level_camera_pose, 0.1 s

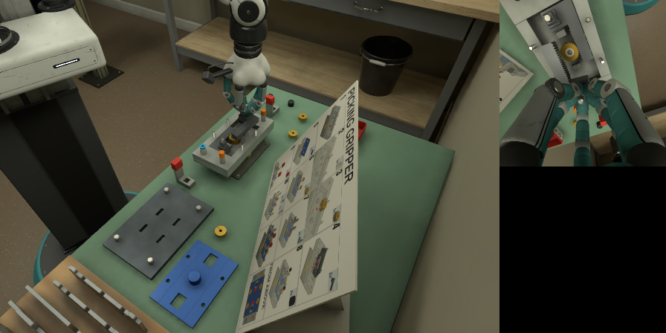R -19 517 684, -6 100 3, 35 0 94, 6, tips 0 -11 146, 10 -3 145, 7 8 145, -7 9 146, -12 -4 147. Base. Camera 636, -1 73 68, 100 2 0
R495629421494600503535500594006t500500500i500500500m500500500r500500500l500500500 B500500500

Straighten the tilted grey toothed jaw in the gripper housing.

R495630421495600501531500595022t500525482i471506477m478478475r519471471l534511470
